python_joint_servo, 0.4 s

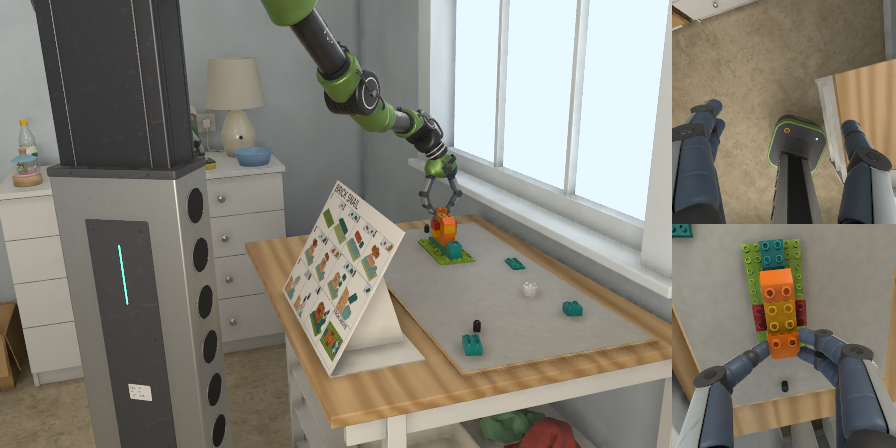R joints 20 39 36 -37 -59 -123, 620 -483 118, -19 0 -98, -41 91 8, 26, tips 0 -21 144, 12 21 146, -12 22 146. L joints 8 -2 122 37 -104 103, 475 221 281, 19 10 -98, 19 -98 -6, 126, tips 0 75 145, 12 -74 147, -12 -74 147. Torso joints 757. Base. Camera -1126 -646 634, 92 24 -30, 24 -97 -4
right.servo_j([0.343, 0.676, 0.630, -0.638, -1.036, -2.149])
right.gripper.move(0.026)
right.move_thumb(0.000, -0.021, 0.144)
right.move_index(0.012, 0.021, 0.146)
right.move_middle(-0.012, 0.022, 0.146)
left.servo_j([0.143, -0.031, 2.134, 0.652, -1.813, 1.795])
left.gripper.move(0.126)
left.move_thumb(0.000, 0.075, 0.145)
left.move_index(0.012, -0.074, 0.147)
left.move_middle(-0.012, -0.074, 0.147)
torso.move(0.757)
base.move(0.000, 0.000, 0.000)

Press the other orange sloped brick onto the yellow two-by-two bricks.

right.servo_j([0.344, 0.692, 0.581, -0.650, -1.007, -2.125])
right.gripper.move(0.010)
right.move_thumb(0.000, -0.001, 0.136)
right.move_index(0.012, 0.002, 0.139)
right.move_middle(-0.012, 0.004, 0.139)
